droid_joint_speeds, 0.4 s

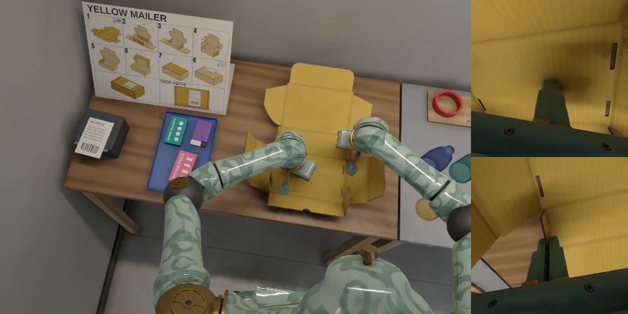R joints 73 18 -78 73 80 -93 82, 600 -100 67, 29 -1 -96, -1 100 -2, 3. L joints 64 19 -77 80 87 -86 60, 508 39 16, 7 -23 -97, 39 90 -18, 0. Torso joints 320. Base. Camera 86 168 1179, 36 5 -93, 15 -99 1

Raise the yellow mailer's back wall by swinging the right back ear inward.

[-0.20, 0.31, -0.13, 0.79, -0.53, 0.04, 0.56, 1.00, 0.00, 0.00, 0.00, -0.01, 0.00, 0.00, -0.01, 1.00, -0.001, 0.000, 0.000, 0.000]
